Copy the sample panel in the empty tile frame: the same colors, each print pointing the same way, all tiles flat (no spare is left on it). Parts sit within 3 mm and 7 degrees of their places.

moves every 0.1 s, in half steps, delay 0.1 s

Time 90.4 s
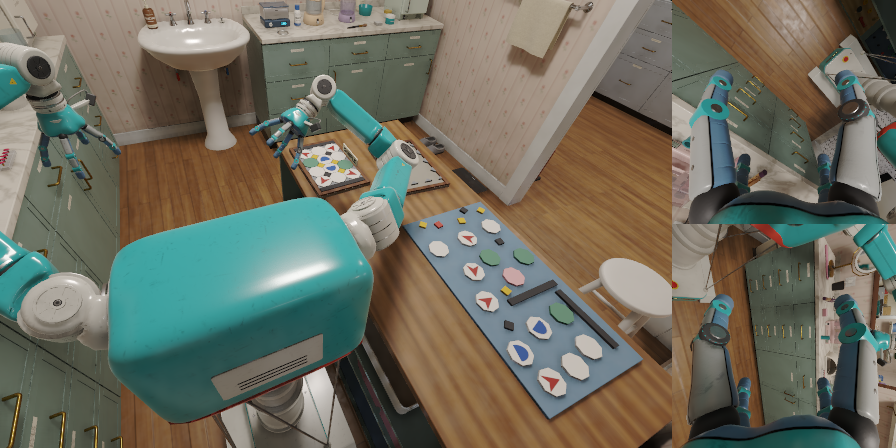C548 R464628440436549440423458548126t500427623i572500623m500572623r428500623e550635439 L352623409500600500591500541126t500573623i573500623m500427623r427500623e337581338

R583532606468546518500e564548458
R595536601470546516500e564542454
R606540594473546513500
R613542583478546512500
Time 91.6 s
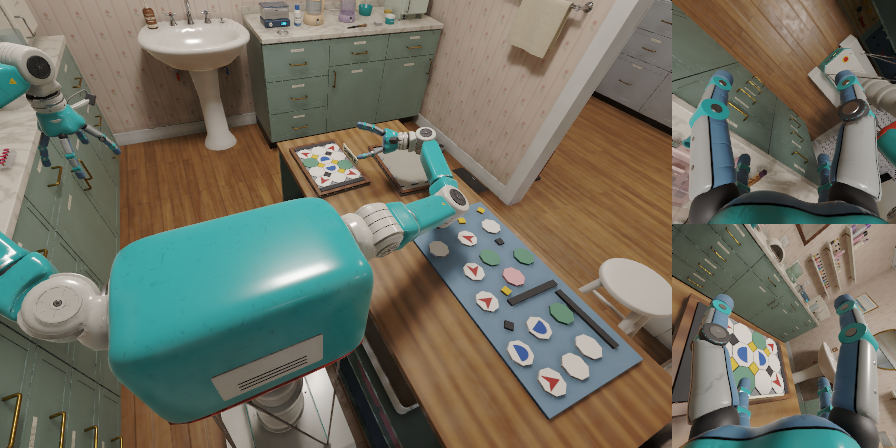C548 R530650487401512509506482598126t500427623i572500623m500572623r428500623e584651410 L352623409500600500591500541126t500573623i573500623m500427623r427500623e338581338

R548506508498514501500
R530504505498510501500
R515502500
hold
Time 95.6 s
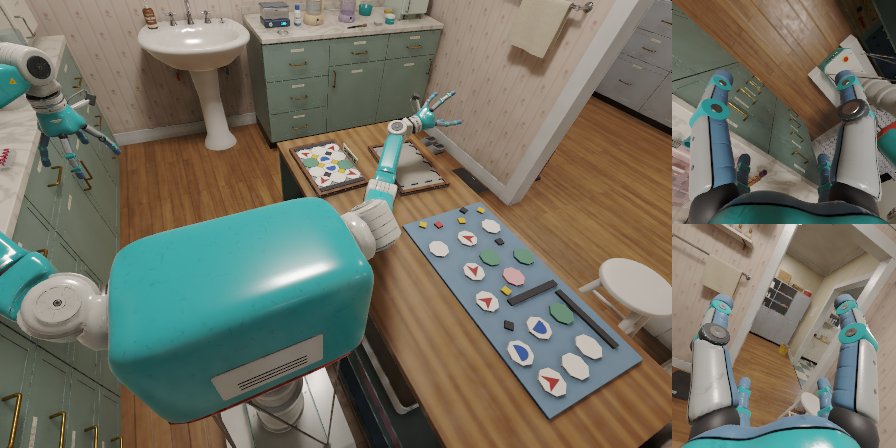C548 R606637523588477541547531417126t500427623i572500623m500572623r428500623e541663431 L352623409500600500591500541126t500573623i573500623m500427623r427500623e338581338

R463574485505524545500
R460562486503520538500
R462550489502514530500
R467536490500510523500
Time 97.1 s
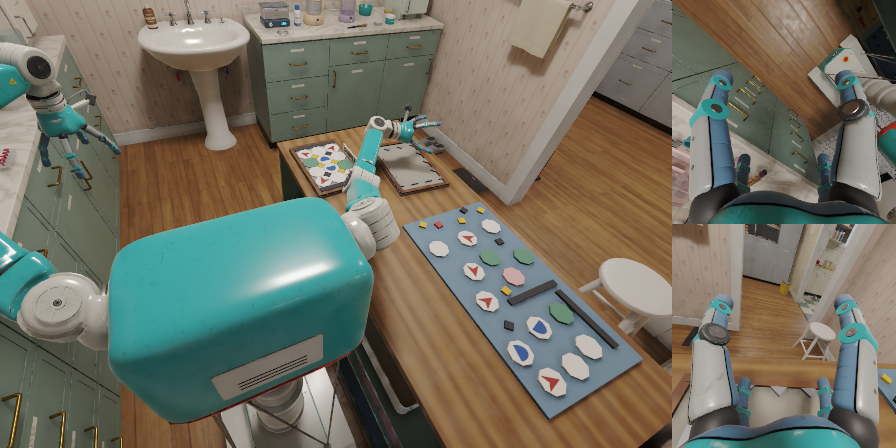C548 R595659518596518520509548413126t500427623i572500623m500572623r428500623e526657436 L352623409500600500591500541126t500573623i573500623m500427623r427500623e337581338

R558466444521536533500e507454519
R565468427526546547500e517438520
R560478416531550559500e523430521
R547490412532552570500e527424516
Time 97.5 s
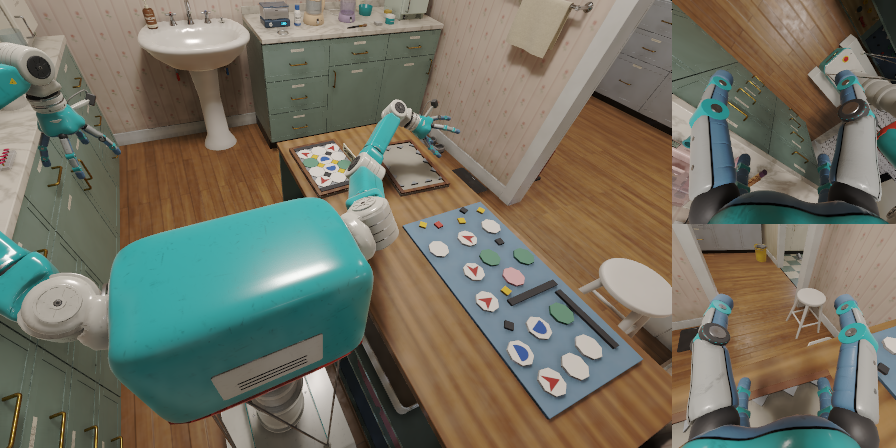C548 R607653504590544498470559425126t500427623i572500623m500572623r428500623e528648440 L352623409500600500591500541126t500573623i573500623m500427623r427500623e338581338

R525502416532550576500e529422515
R502510428531546580500e529422508
R482514441528540581500e529426502
R467510457525532576500e526436497
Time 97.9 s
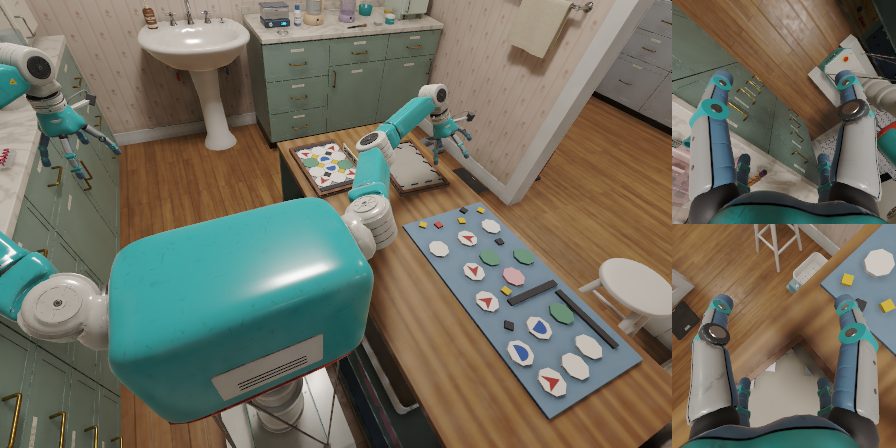C548 R609656487547588489417539459126t500427623i572500623m500572623r428500623e534631443 L352623409500600499591500541126t500573623i573500623m500427623r427500623e338581338

R462504472521522563500e521448498
R468500482515514548500
R478498489509508532500
R491496495504504516500
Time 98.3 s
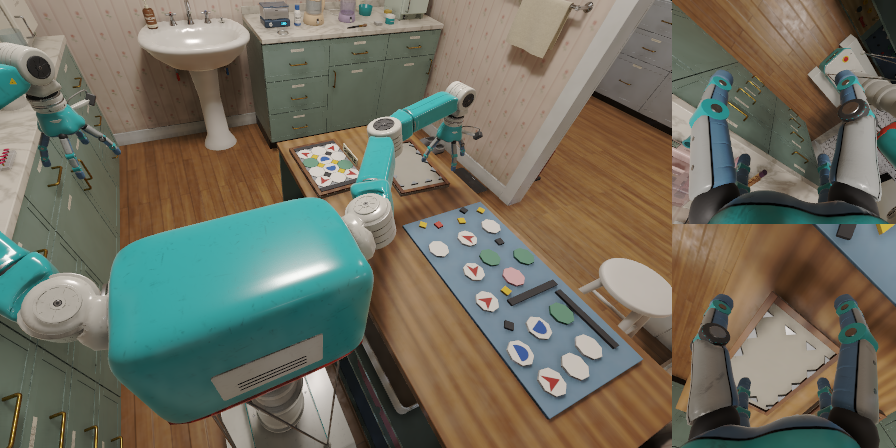C548 R600658482504600499403504476126t500427623i572500623m500572623r428500623e539619443 L352623409500600500591500541126t500573623i573500623m500427623r427500623e338581338

R499496498
hold
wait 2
R501498496t500501500i499500500m500499500r501500500
R504498478t500509500i491500500m500491500r509500500
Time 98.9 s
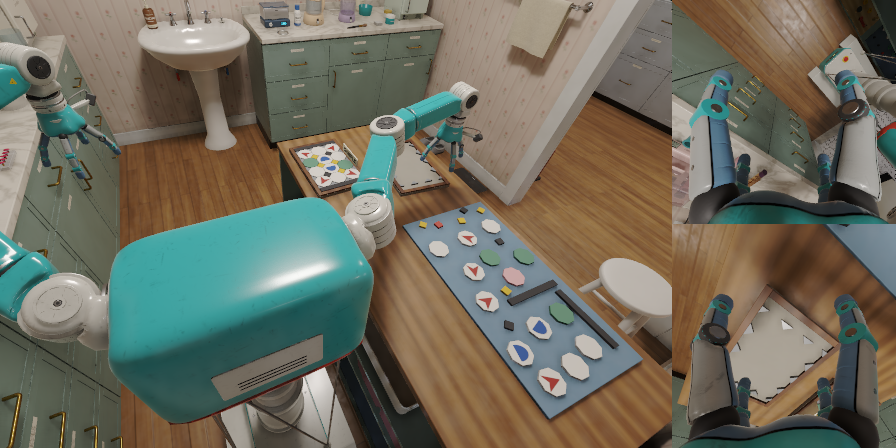C548 R600658482500600500403500477126t500427623i572500623m500572623r428500623e540618442 L352623409500600500591500541126t500573623i573500623m500427623r427500623e338581338

R509500455t500512500i488500500m500488500r512500500e478498504
R515504429502500501500t500511500i489500500m500489500r511500500e474494505
R518506411t500509499i490500499m500490499r510500499e476500503
R521506400t500506500i489500500m500489500r511500500e479504502
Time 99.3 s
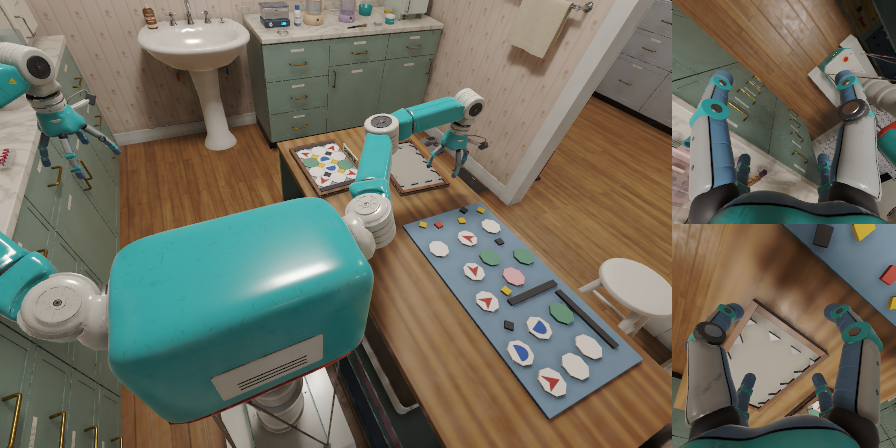C548 R602659470500600501403500477107t500439623i560500624m500560624r440500624e536618443 L352623409500600500591500541126t500573623i573500623m500427623r427500623e338581338

R523508394t500505500i489500500m500489500r511500500e487490500
R521508394t500505500i488500500m500488500r512500500e496486499
R521506392t500506500i489500500m500489500r511500500e507490498
R521510392t500508500i490500500m500490500r510500500e520500497
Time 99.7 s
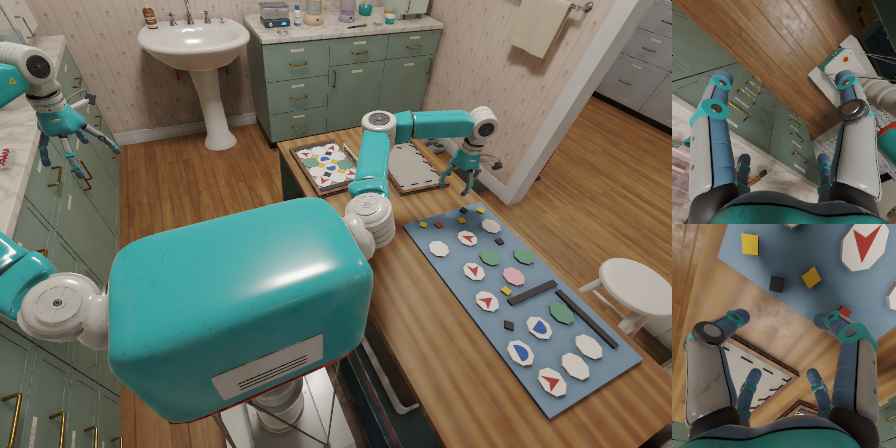C548 R606661447500600501403500477088t500446623i548500623m500548623r452500623e533616443 L352623409500600500591500541126t500573623i573500623m500427623r427500623e338581338

R523508394t500508500i495500500m500495500r505500500e528502496
R523508392500498500500t500509500i496500500m500496500r504500500e537508494
R523508392t500505500i499500500m500499500r501500500e540506493
R521508394t500505500i487500498m500487498r513500498
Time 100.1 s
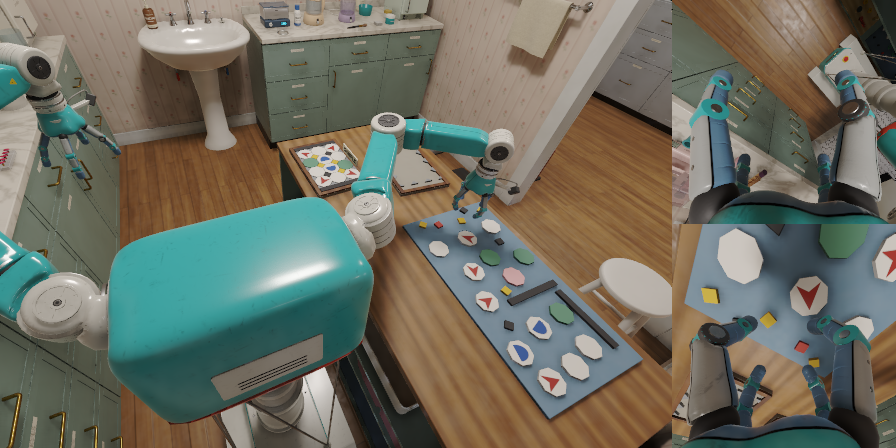C548 R611664423500600501403500477071t500456623i541500623m500541623r459500623e540616442 L352623409500600499591500541126t500573623i573500623m500427623r427500623e338581338

R521508394i499500500m500499500r501500500
R523508394t500508499i490500498m500490498r510500498
R523508394t500502500i505500501m500505501r495500501
R521508392m500504500
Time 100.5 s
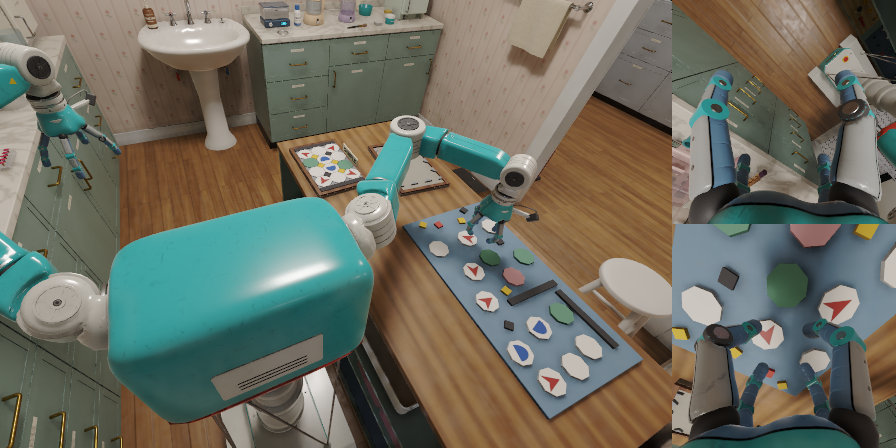C548 R615666400500600501403500477059t500462623i534500623m500534622r466500623e552616439 L352623409500600500591500541126t500573623i573500623m500427623r427500623e337581338

R521508392i506500501r494500501
R523508394
R523508394t500499500e573492449
R521510394498498499500e571492444
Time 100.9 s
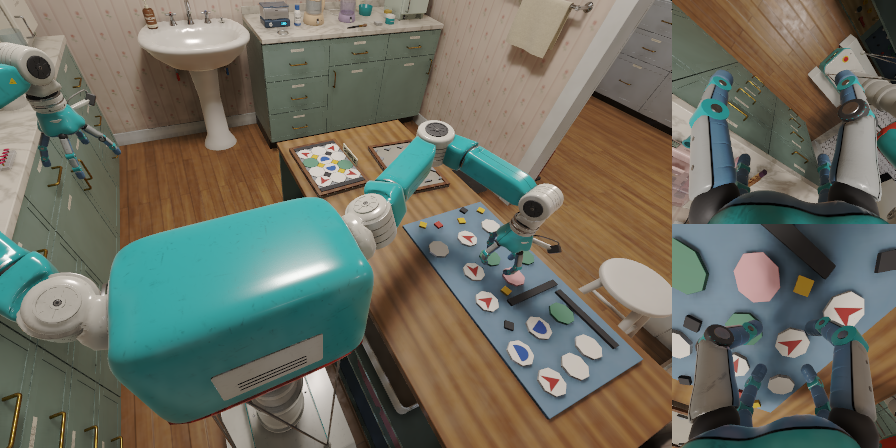C548 R620668376500600501403500477064t500461623i539500623m500539623r461500623e568613430 L352623409500600500591500541126t500573623i573500623m500427623r427500623e337581338

R521508394e569484435
R523508394e568478424
R521510392500500500500
R521508394
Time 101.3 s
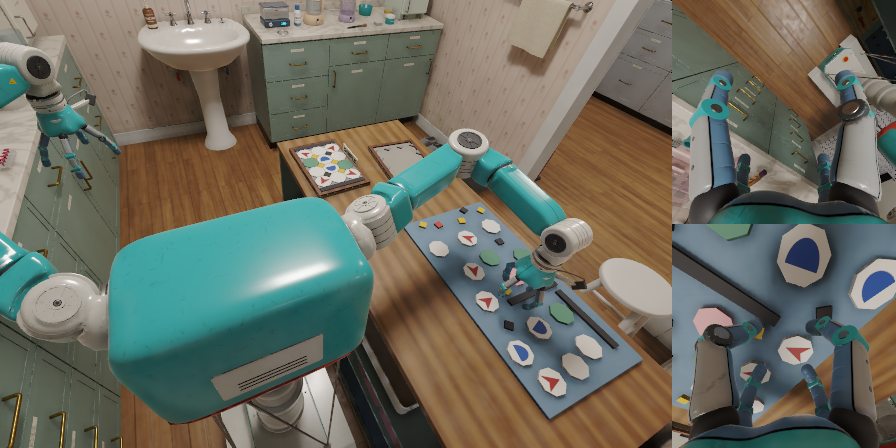C548 R624671352500600501403500476065t500460623i539500623m500539623r461500623e583610415 L352623409500600500591500541126t500573623i573500623m500427623r427500623e338581338

R521506394
R521504394
R523500394
R521498400
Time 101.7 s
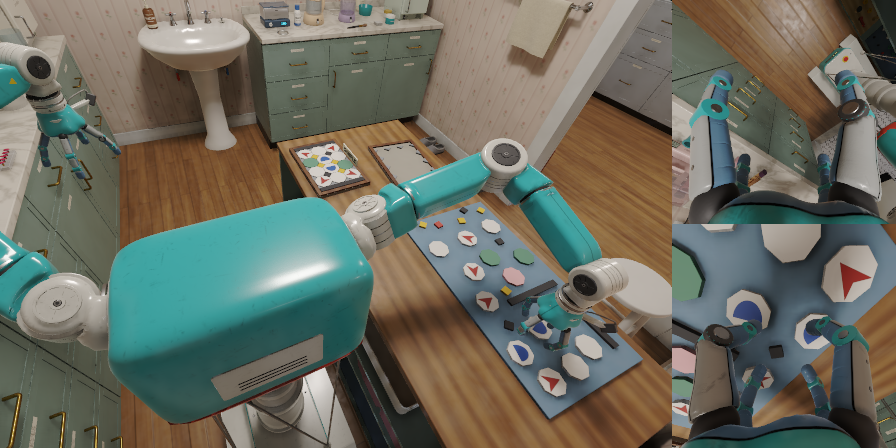C548 R629673329500600501403500476065t500460623i539500623m500539623r461500623e594602394 L352623409500600500591500541126t500573623i573500623m500427623r427500623e338581338

R518500411500498500500
R515506427
R511512447
R506510466
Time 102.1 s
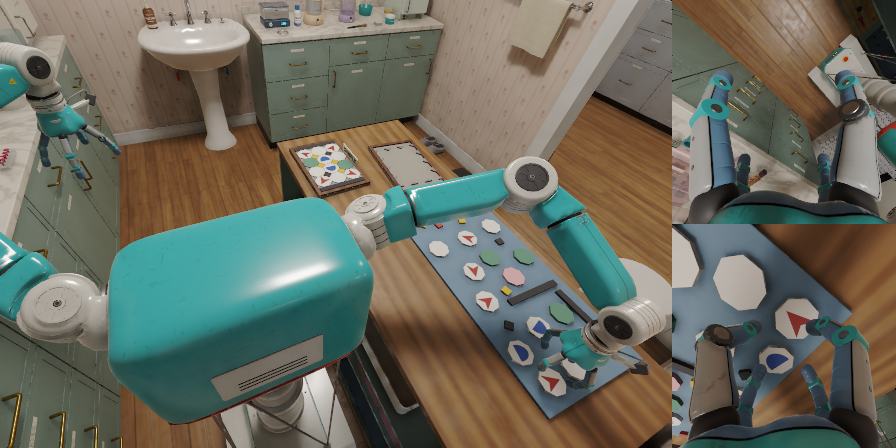C548 R632674311500600501403500475065t500460623i539500623m500539623r461500623e598598372 L352623408500600500591500541126t500573623i573500623m500427623r427500623e338581338

R503506482
R502502492
R501500498
hold
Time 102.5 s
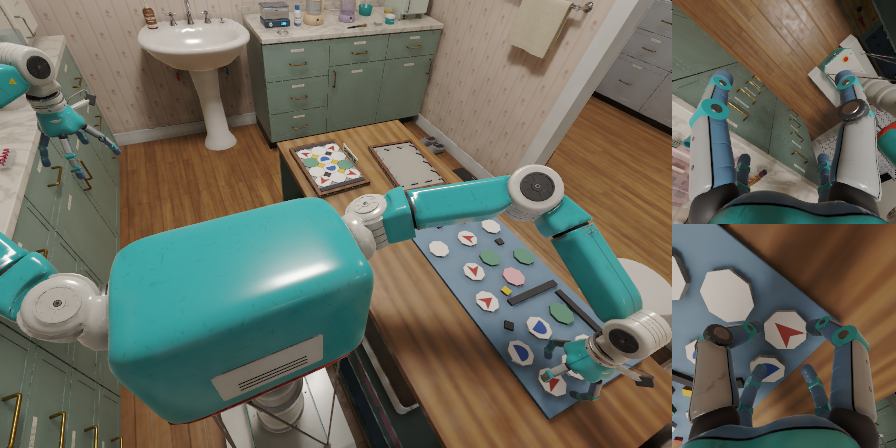C548 R633675307500600501403500475065t500460623i539500623m500539623r461500623e599598367 L352623409500600500591500541126t500573623i573500623m500427623r427500623e338581338

hold
hold
R502500499
R505504497
